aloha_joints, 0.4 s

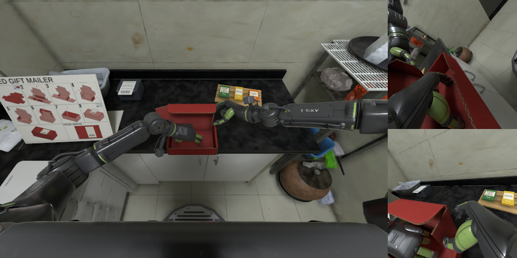R joints 89 49 -123 102 -27 -4 174, 499 -87 920, -9 76 -64, 99 11 -1, 42, tips 14 17 124, 24 74 126, 6 73 125, -10 40 66, -22 39 59. L joints 38 31 -60 98 63 -55 -46, 438 27 809, 25 -3 -97, 1 100 -3, 88, tips 12 4 124, 23 -98 125, 7 -98 125, -10 -41 64, -21 -39 59. Torso joints 453. Base. Head 0 55. Camera 92 -2 1411, 57 0 -82, 0 -100 0
[0.661, 0.537, -1.039, 1.711, 1.096, -0.961, -0.807, 0.91, 0.012, 0.004, 0.124, 0.023, -0.098, 0.125, 0.007, -0.098, 0.125, -0.010, -0.041, 0.064, -0.021, -0.039, 0.059, 1.547, 0.856, -2.139, 1.785, -0.473, -0.064, 3.031, 0.43, 0.014, 0.017, 0.124, 0.024, 0.074, 0.126, 0.006, 0.073, 0.125, -0.010, 0.040, 0.066, -0.022, 0.039, 0.059, 0.453, 0.000, 0.000, 0.000, 0.002, 0.960]

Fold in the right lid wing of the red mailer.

[0.650, 0.534, -1.047, 1.686, 1.099, -0.950, -0.828, 0.90, 0.015, 0.004, 0.125, 0.023, -0.098, 0.125, 0.007, -0.098, 0.125, -0.010, -0.041, 0.064, -0.021, -0.039, 0.059, 1.598, 0.802, -2.175, 1.787, -0.406, -0.106, 3.031, 0.43, 0.018, 0.018, 0.125, 0.024, 0.074, 0.125, 0.006, 0.074, 0.125, -0.010, 0.040, 0.066, -0.021, 0.039, 0.059, 0.453, 0.000, 0.000, 0.000, 0.003, 0.960]
